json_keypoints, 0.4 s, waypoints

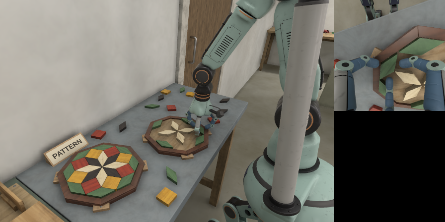R 266 75 22, -1 -5 -100, 52 85 -4, 48, tips 0 -33 133, 28 16 133, -28 16 133. Base. Camera -164 699 525, 62 -61 -49, -69 -72 3
{"arm": {"points": [267.5, 80.9, 141.7, 248.5, 46.2, 23.4, 284.0, 104.4, 20.3], "thumb": [0.0, -32.5, 132.7], "index": [27.6, 16.0, 132.5], "middle": [-27.6, 16.2, 132.7]}, "base": [0.0, 0.0, 0.000]}

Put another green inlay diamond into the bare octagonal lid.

{"arm": {"points": [290.1, 63.0, 164.2, 271.1, 28.1, 45.8, 306.9, 86.9, 42.8], "thumb": [0.0, -33.1, 133.0], "index": [27.8, 16.1, 132.4], "middle": [-27.8, 16.3, 132.7]}, "base": [0.0, 0.1, 0.000]}
